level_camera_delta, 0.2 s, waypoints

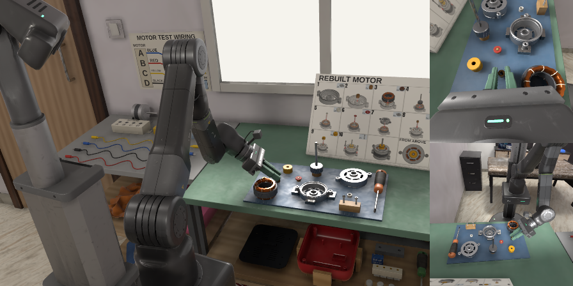R 110 782 1241, 73 67 -16, -22 0 -98, 15. Base. Camera 813, -6 45 89, 99 13 0

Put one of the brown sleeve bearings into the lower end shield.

R503486496500500500485 B500500500
